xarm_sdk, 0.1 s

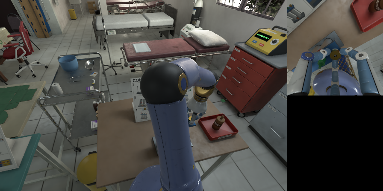R 374 -207 197, 0 1 -100, -90 -43 0, 29, tips 0 -22 147, 20 11 146, -19 11 146. Base. Camera 21 132 761, 71 -16 -69, -23 -97 0
arm.set_servo_cartesian([374.3, -207.1, 196.6, 179.9, 0.4, -64.8])
arm.set_gripper_position(172)
arm.move_thumb(0.0, -22.2, 146.6)
arm.move_index(20.2, 11.0, 146.4)
arm.move_middle(-19.3, 10.8, 146.0)
base.move(0.0, 0.0, 0.0)

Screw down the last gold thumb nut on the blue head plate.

arm.set_servo_cartesian([374.3, -207.1, 204.4, 179.9, 0.4, -40.8])
arm.set_gripper_position(200)
arm.move_thumb(0.0, -25.2, 146.6)
arm.move_index(22.2, 12.0, 146.3)
arm.move_middle(-21.0, 12.0, 146.0)
base.move(-0.1, 0.1, 0.0)
